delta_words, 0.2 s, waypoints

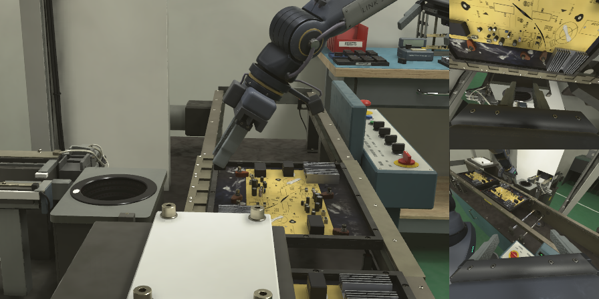R 449 130 1347, -70 54 -46, -64 -19 75, 110. L 0 288 908, -50 86 -1, 3 0 -100, 33. Camera 1278, 0 29 96, 100 -2 0

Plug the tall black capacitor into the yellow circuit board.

R right 0 tipaway 0 L right 44 down 5 near 39 cw 1 close 8
